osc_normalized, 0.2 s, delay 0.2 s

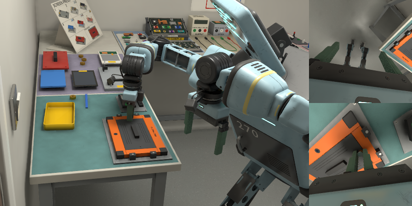R 374 -399 40, 0 0 -100, -69 -72 0, 15. L 431 34 192, 0 0 -100, 0 -100 0, 110. Base. Camera 1082 621 713, -56 -70 -44, -80 59 8

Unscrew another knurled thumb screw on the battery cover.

[0.000, 0.000, 0.000, 0.001, 0.001, 0.678, 0.82, 0.000, 0.000, 0.000, 0.000, 0.000, 0.000, -1.00, 0.000, 0.000, 0.000]
